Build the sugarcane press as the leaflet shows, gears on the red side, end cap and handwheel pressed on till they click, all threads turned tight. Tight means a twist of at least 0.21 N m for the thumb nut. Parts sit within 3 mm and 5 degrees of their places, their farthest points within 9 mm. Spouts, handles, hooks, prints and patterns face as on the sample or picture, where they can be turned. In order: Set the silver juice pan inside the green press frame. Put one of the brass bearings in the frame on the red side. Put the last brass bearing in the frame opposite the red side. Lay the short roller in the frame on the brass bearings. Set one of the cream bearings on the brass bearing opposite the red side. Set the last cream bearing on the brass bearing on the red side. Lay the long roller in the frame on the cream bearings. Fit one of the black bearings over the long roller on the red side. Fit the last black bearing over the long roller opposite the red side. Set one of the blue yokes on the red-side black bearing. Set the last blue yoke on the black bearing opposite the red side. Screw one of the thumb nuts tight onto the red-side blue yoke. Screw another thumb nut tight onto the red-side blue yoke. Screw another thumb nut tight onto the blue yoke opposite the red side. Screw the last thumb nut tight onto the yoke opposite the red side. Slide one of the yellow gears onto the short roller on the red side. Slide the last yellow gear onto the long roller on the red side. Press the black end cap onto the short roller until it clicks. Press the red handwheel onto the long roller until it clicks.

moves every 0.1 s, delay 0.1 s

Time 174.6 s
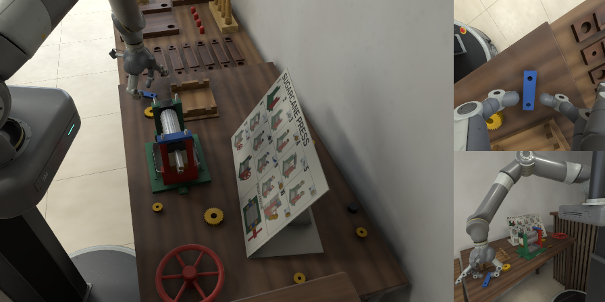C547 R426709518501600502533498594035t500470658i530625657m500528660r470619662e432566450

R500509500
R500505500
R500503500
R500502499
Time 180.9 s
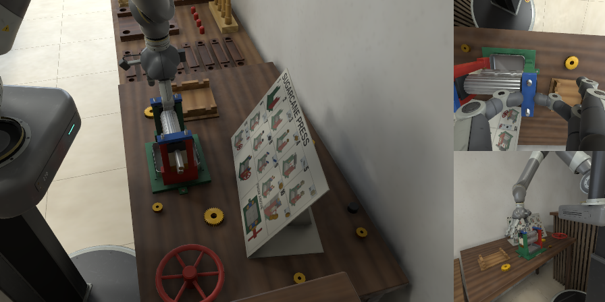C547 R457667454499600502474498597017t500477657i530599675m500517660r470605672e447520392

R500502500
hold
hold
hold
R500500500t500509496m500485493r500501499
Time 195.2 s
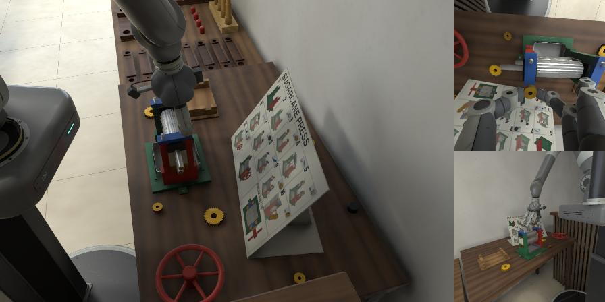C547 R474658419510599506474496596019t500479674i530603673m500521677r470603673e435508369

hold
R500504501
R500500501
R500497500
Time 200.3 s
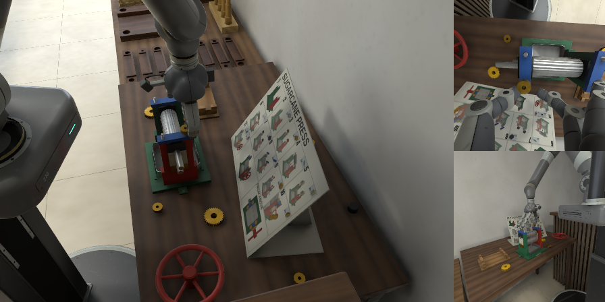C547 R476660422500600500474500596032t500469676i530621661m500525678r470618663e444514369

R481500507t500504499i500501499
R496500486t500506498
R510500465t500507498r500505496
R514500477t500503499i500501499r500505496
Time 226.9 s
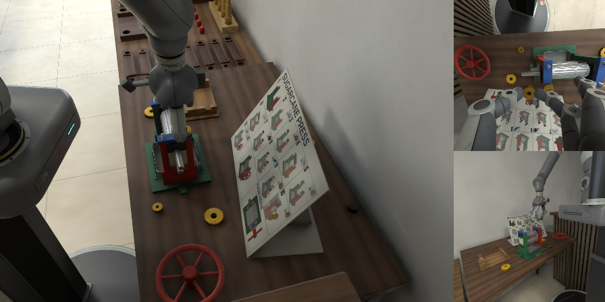C547 R471649407499600502482498598019t500477675i530594677m500520677r470595676e424504364

R479511518501495500500
R488508511
R494506505
R498504501
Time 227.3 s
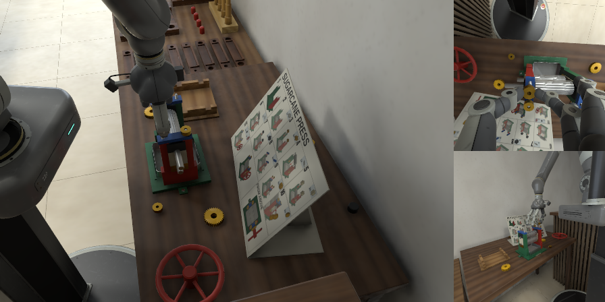C547 R461654415500600502474498597019t500477675i530594677m500520677r470595676e426504368

hold
hold
hold
R500505500500500501500
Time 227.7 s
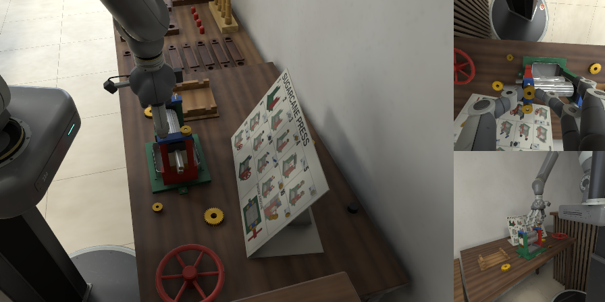C547 R460655416500600503474497597019t500477675i530594677m500520677r470595676e427505368

R500510499500500502500
R501510499
R500505499
R499503499
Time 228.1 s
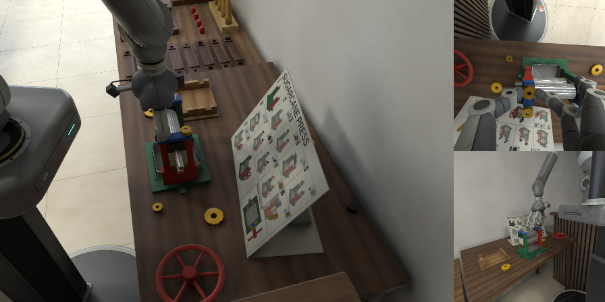C547 R460658416498600503474497597019t500477675i530594677m500520677r470595676e431507368

R500503500e505503498
hold
hold
hold
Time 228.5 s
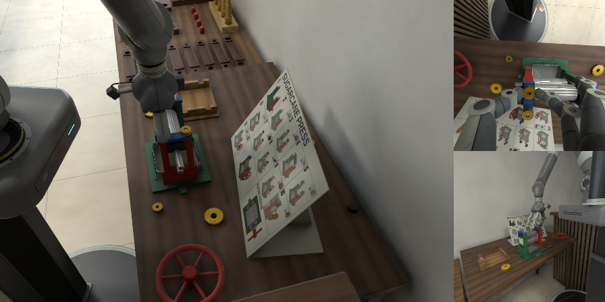C547 R460659415498600503474497597019t500477675i530594677m500520677r470595676e433507367

R500502500t500514495m500478492
Rt500501500m500499500
Rt500499500m500501500
Rt500497500m500502500
R500503500498500499500m500502500
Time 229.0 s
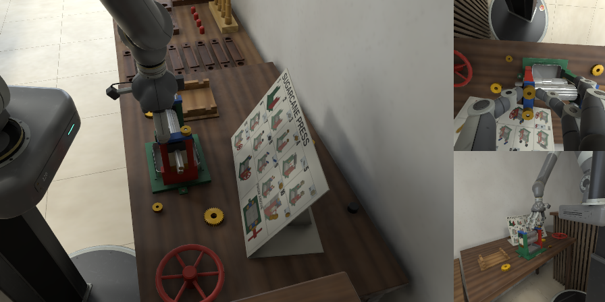C547 R460659415498600503474497597022t500476675i530594677m500522678r470595676e433508368

R498502501497499498500
R493501503
R487500506
R483499509
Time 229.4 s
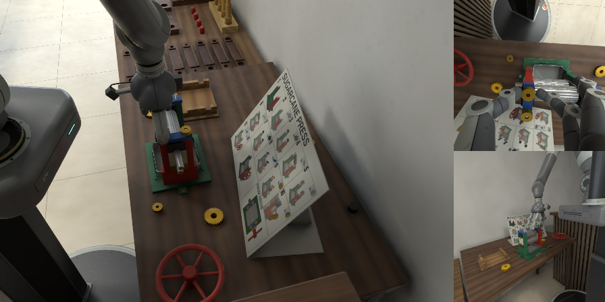C547 R459660416500600500473500596027t500473675i530594677m500523678r470595676e432508370

R484499509t500503499
R496500488t500505499
R510500466t500506498
R514500477t500502500i500509496m500501500r500509496
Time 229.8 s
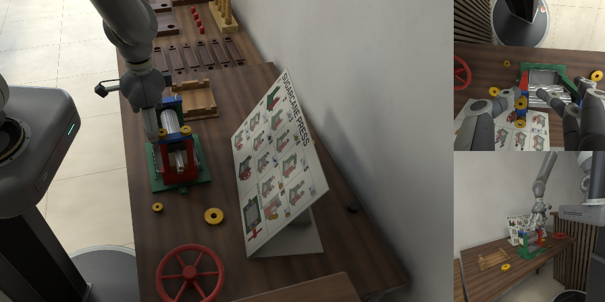C547 R454660416500600500473500596028t500472675i530594677m500524678r470595676e429506371

R512500502t500499500i500517491m500502500r500519490
R517500514t500498501i500516491r500517490
R523500510i500511493
R522500498m500495499
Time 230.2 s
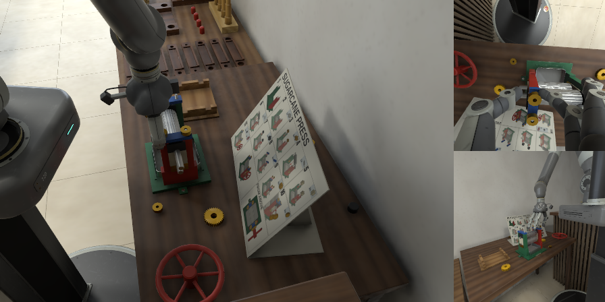C547 R459660413499600500473500596032t500474675i530608670m500530679r470610669e431507368

R517499495
R505500517m500491498
R494500537m500491498
R490500523t500499500i500504497m500498499r500504497
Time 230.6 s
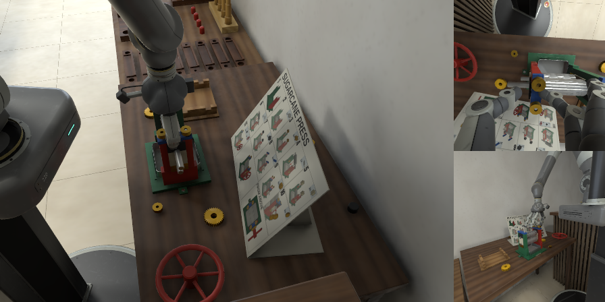C547 R466660415499600500474499596030t500473675i530613666m500527678r470613666e436509369

R488500496i500508494m500502500r500508494
R482499484m500503501
R475500489
R475500502500501500500
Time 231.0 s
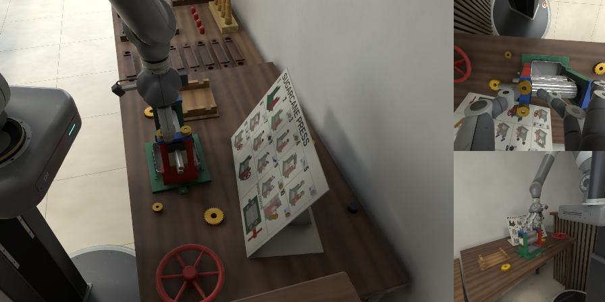C547 R461660418500600500473500596032t500470676i530620662m500525677r470619661e434508371

R481500506
R496500486t500505499
R510500465t500505499
R514500477t500502500i500501499r500501499
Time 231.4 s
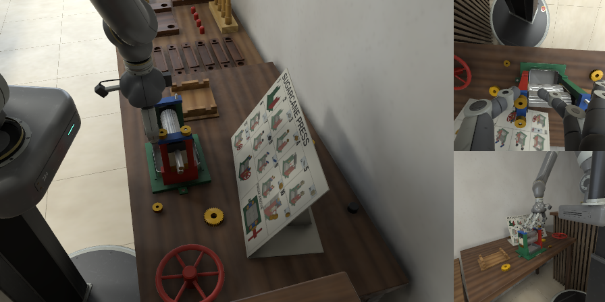C547 R454660416500600500474500597033t500470676i530621660m500526678r470621660e429506371

R511500502i500502498r500502498
R516500513t500499500
R522500509i500502498m500496499r500502499
R522500498
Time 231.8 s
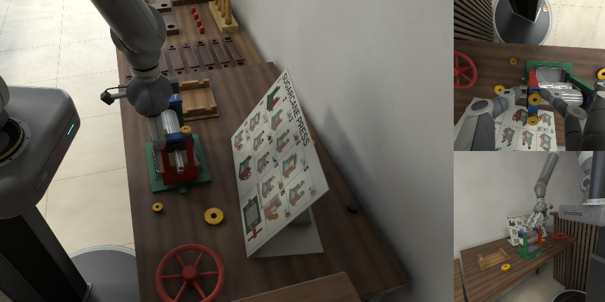C547 R459660413500600500474500596035t500472676i530622659m500530679r470622659e431507369

R517500496m500493498
R505500517m500491498
R494500537m500491498
R489500523m500498500
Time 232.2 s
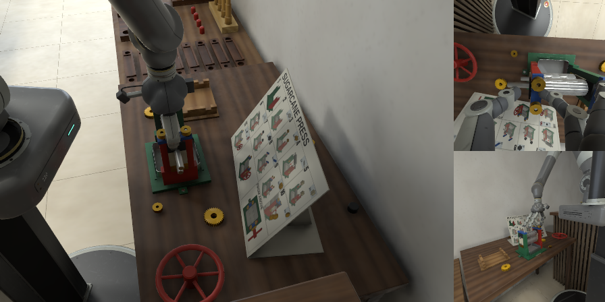C547 R466660413499600500474500597034t500471676i530623658m500528678r470624658e436509369

R488500496i500501499m500502500r500501499
R482499484m500503501
R475500488t500502500
R475500502
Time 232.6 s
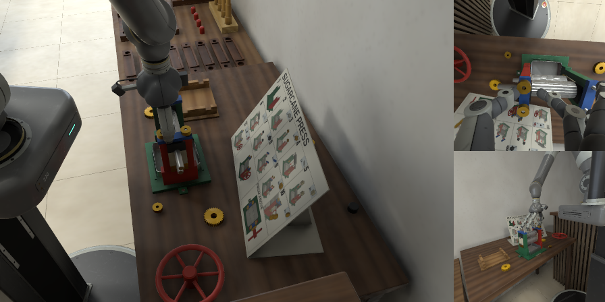C547 R461660418500600500474500597033t500469676i530624658m500525677r470624658e434508371

R481500506
R496500486t500505499
R510500465t500506499
R514500477t500502500
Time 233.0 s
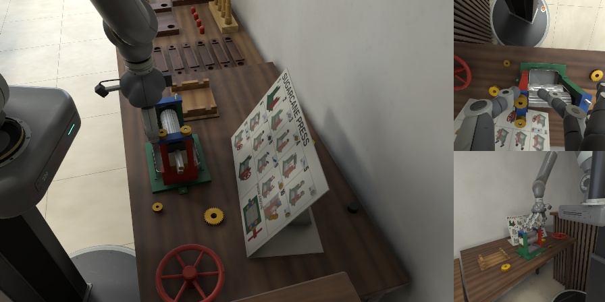C547 R454660416500600500474500597033t500470676i530624657m500526678r470624657e429506372

R511500502
R516500513t500499500
R522500510t500499500m500496499
R515500503
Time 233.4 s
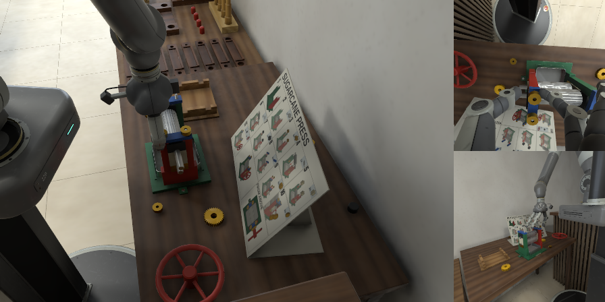C547 R458660412500600500473500596034t500472676i530624657m500529679r470624657e431507369

Rm500494499
R500500500m500493498
Rm500492498
R501500498m500492498
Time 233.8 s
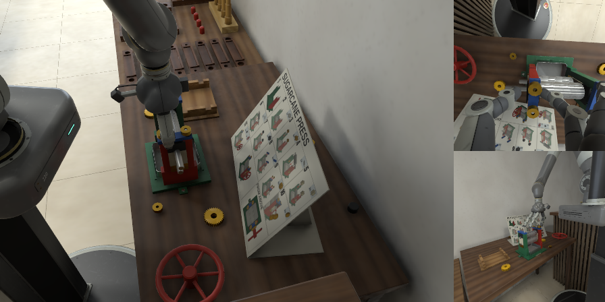C547 R463660414500600500474500597035t500472676i530624657m500530679r470624657e433508369

R507500494m500492498
R511500495m500491498
R504500516
R494500536m500491498
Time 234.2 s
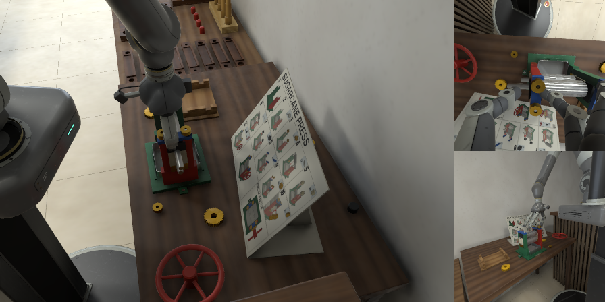C547 R466660412500600500474500597033t500472676i530624657m500528678r470624657e434508368

R489499523m500499500
R488500496m500504501
R483500484m500505501
R476500488m500504501
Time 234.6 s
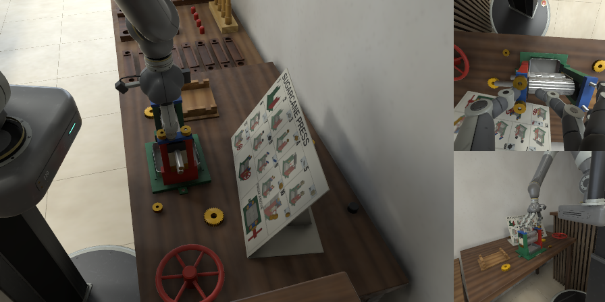C547 R463660420500600500474500596029t500470676i530624657m500522677r470625657e435509372

R475500502
R480500507t500503499
R496500486t500505499
R510500465
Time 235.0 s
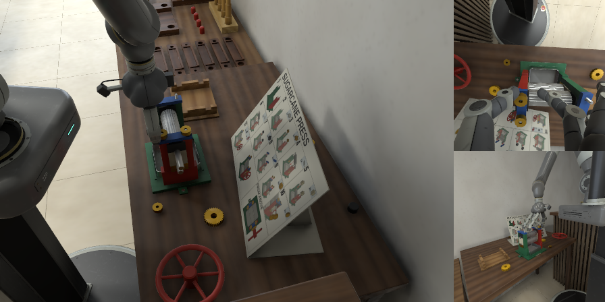C547 R454660419500600500474500597035t500468677i530624657m500526678r470624657e430507373

R514500477t500502499
R511500502
R516500513t500499500
R522500509
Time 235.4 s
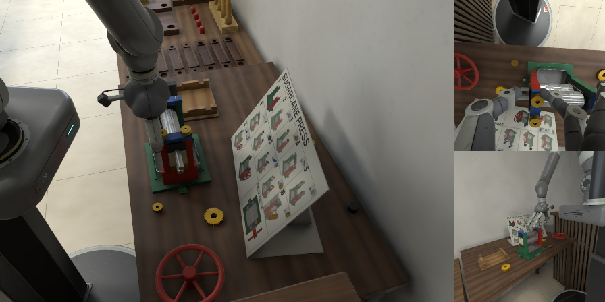C547 R457660411499600500474499596034t500472675i530624657m500529679r470625657e430506369

R522500498m500495499
R517500495m500493498
R505500517m500492498
R493500537m500492498
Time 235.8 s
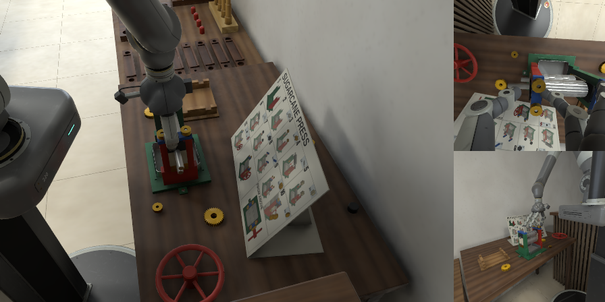C547 R466660412499600500474500597036t500472676i530624657m500531679r470625657e434508368

R489499523m500498499
R488500496m500501500
R483500484m500503501
R476500489
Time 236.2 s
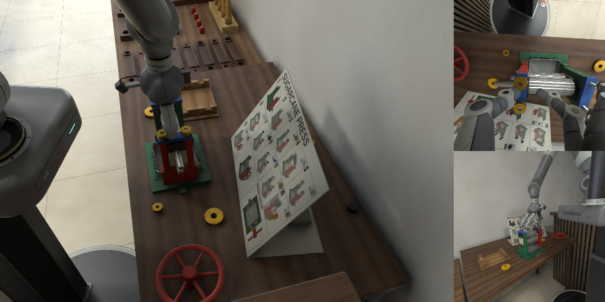C547 R464660421500600500474500597030t500470676i530624657m500524677r470625657e435509372

R475500502t500503500
R480500506t500504499
R496499486
R510500465t500506499
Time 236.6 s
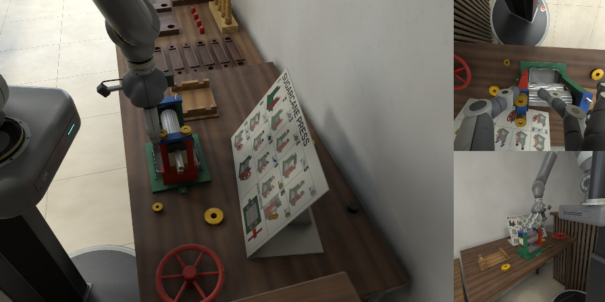C547 R455660418500600500474500597035t500468677i530624657m500526678r470625657e430507373

R514500477t500502500
R512500502t500499500
R516500513t500499500m500497499e515506500
R522500509t500499500m500496499
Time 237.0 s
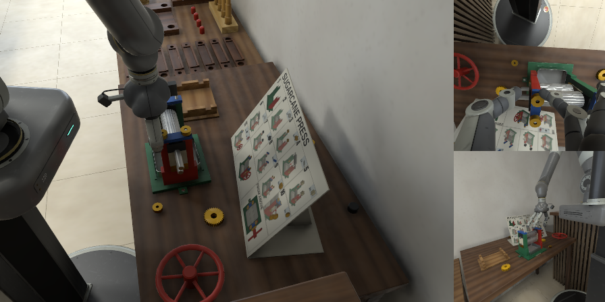C547 R457660411499600500474499596034t500472676i530624657m500530679r470625657e430506369

R522500498m500495499
R517500495m500493498
R504500517m500492498
R493500537m500492498
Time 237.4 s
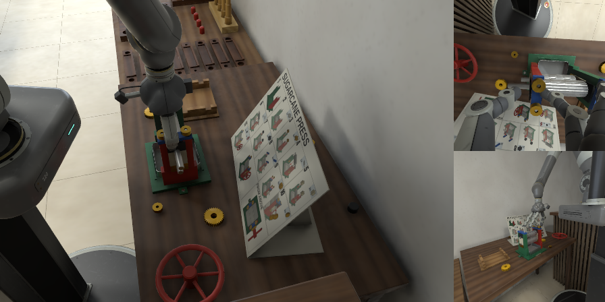C547 R465660412499600500474500597036t500472676i530624657m500531679r470625657e435509367

R489500523m500498500
R489500496m500502501
R483499484
R475500488
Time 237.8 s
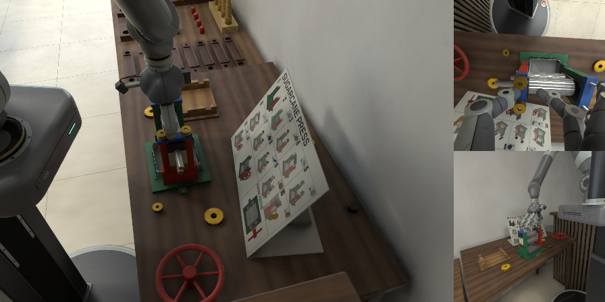C547 R464660421500600500474500596030t500470676i530624657m500524677r470625657e436509372

R475500502
R481500507t500504499
R497500486
R510500465t500506499
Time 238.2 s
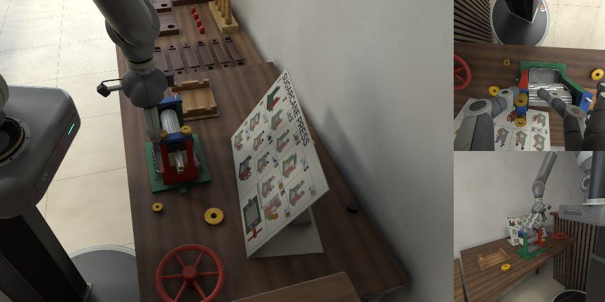C547 R454660419500600500474500597035t500468677i530624657m500526678r470625657e430507373

R513500476t500502500
R511500502t500499500
R516500513t500499500
R521500510m500496499
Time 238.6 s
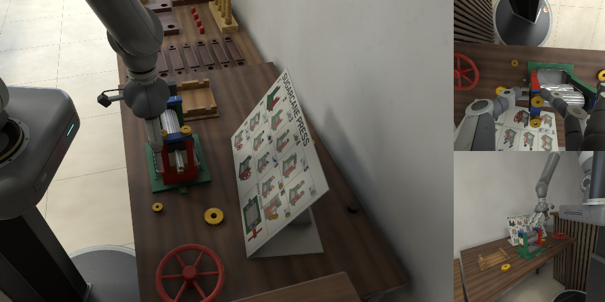C547 R457660411499600500474499596034t500472676i530624657m500530679r470625657e430506368

R515500502m500495499
Rm500494498
Rm500493498
R500500500m500492498
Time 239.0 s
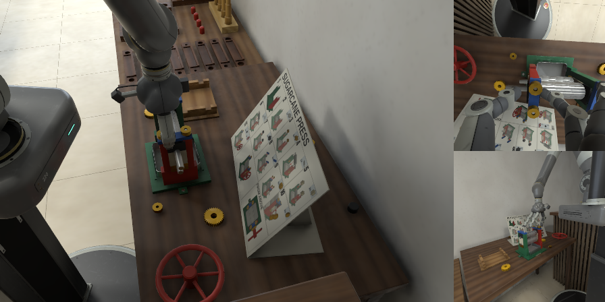C547 R463660413499600500474500597036t500472676i530624657m500531679r470625657e434508368

R501500499m500492498
R507499495m500491498
R511499495
R505500516m500490497
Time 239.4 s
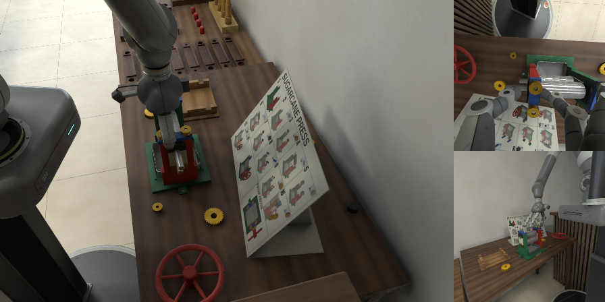C547 R464660413500600500474500597035t500472676i530624657m500530679r470625657e434508368

R494500536m500491498
R489500523m500499500
R488500496m500504501
R483500484m500506502
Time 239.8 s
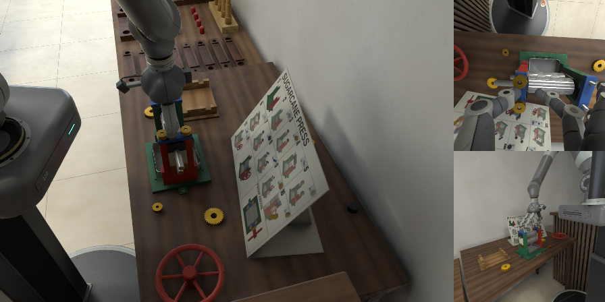C547 R464660422500600499474501597027t500470676i530624657m500521677r470625657e437509372

R475500488
R475500502
R481500506t500504499m500501500
R496500486
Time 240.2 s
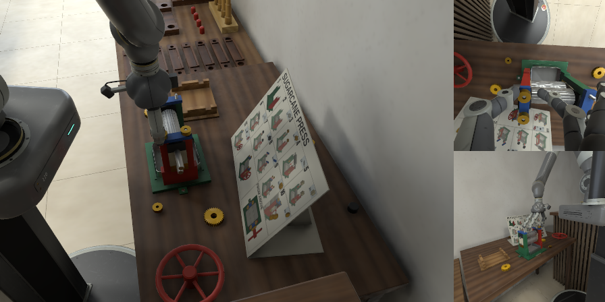C547 R457660417500600500474500597034t500468676i530624657m500526678r470625657e431507372

R510500465t500506499
R514500477t500502500
R511500502t500500501
R516500513t500499500
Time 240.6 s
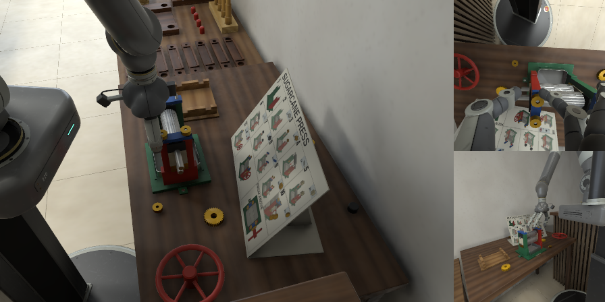C547 R456660410500600500474500597033t500472676i530624657m500529679r470625657e429506368

R522500509m500496499
R522500498m500495499
R517500495m500493498
R505500517m500491498
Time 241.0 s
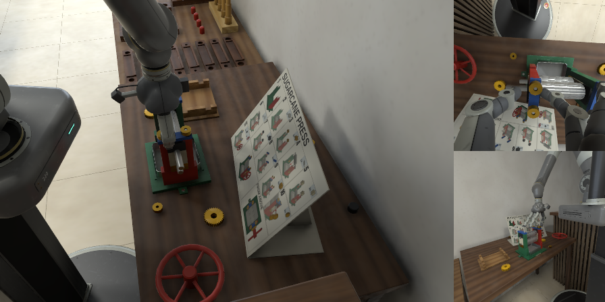C547 R464660413499600500474500596037t500472676i530624657m500532679r470625657e434508368

R493500537m500491498
R489499523m500498500
R488500496m500502501
R483499484m500503501
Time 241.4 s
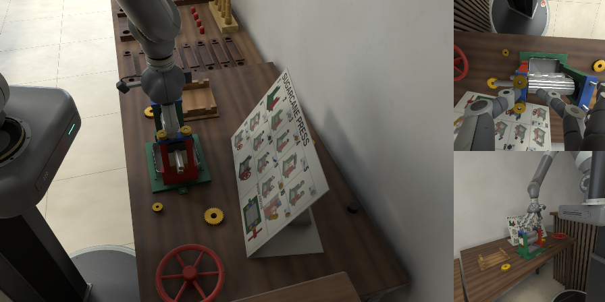C547 R464660422500600499474501597030t500470676i530624657m500523677r470625657e436509372

R476500488
R474500502
R480500507t500503500m500501500
R496500486t500505499
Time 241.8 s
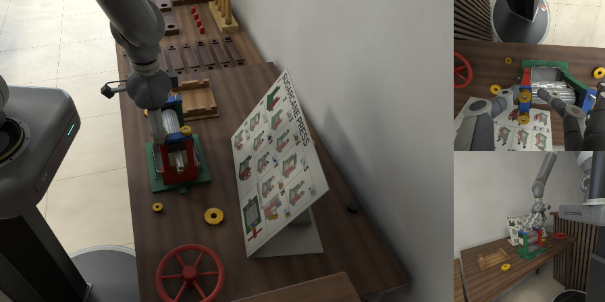C547 R456660418500600500474500597035t500467676i530624657m500526678r470625657e431507372

R511500465t500505499
R514500477t500502500
R511500502
R516500512t500499500
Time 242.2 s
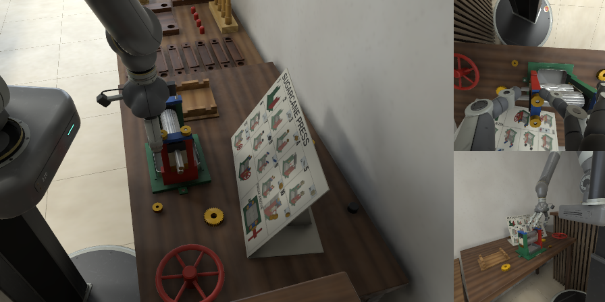C547 R457660410500600501474499597035t500472676i530624657m500531679r470625657e429506368

R522500509m500495499
R522500498m500493499
R516500496m500492498
R504500517m500491498
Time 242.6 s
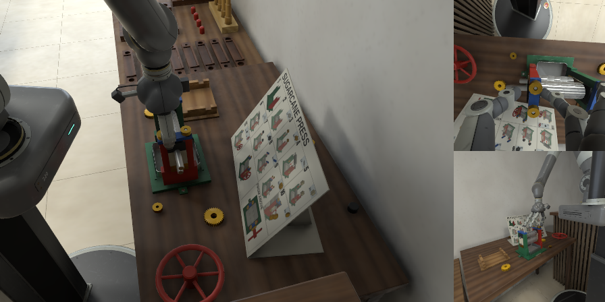C547 R465660413499600500474500596037t500471676i530624657m500531679r470625657e434508368

R493500537m500493498
R489500523m500499500
R490500496m500503501
R493499487t500501500
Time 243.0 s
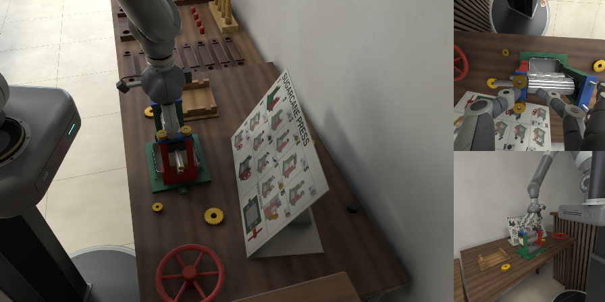C547 R464660422500600499474501597029t500470676i530624657m500523677r470625657e436509373

hold
hold
hold
R496501494m500496500
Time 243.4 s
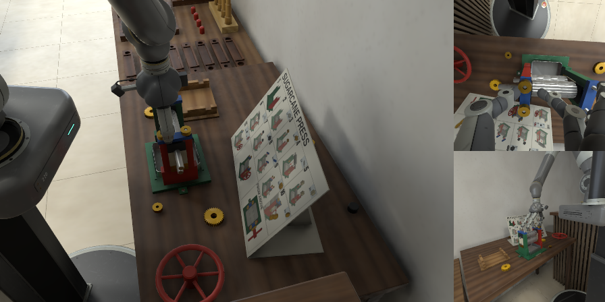C547 R462660419500600500474500597033t500470676i530624657m500526678r470625657e435508371

R492501489t500501500m500495500
R493500492m500495500
Rm500495500
Rm500495500
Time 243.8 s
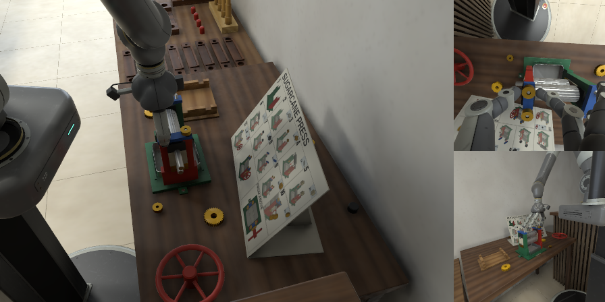C547 R460660416500600500474500597028t500470676i530624657m500522678r470625657e433507371

Rt500504499m500495498r500499500
R500500499t500513496i500495504m500482493r500496503
Rt500523491i500493506m500468484r500493506
R501500499500503500500t500527488i500492506m500459476r500492506
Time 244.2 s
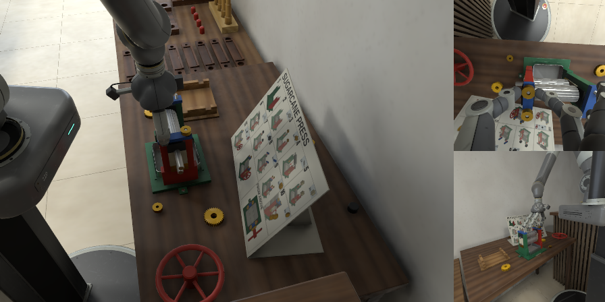C547 R460660416500600500474500597025t500472676i530624657m500520678r470623658e433507371

R500500499500521500500i500492506r500492506
R500499499500537500500t500526489i500492506m500458477r500492506
R500499499500528500500i500492505r500492505
Ri500492505r500492505
